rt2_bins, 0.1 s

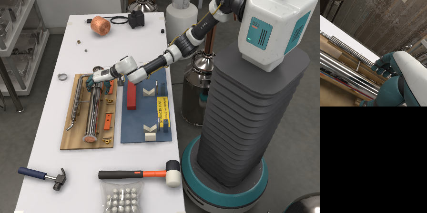R 495 -533 836, 22 -21 -95, 70 -64 31, 66, tips 15 7 125, 21 88 125, 4 87 125, -12 88 122, -28 90 109. Base. Camera 959 404 1870, -45 -48 -76, -73 69 0

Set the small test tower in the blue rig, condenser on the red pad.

0 130 125 117 128 128 128 80 128 128 128 128 128 128 128 128 128 128 128 128 128 128 128 128 128 128
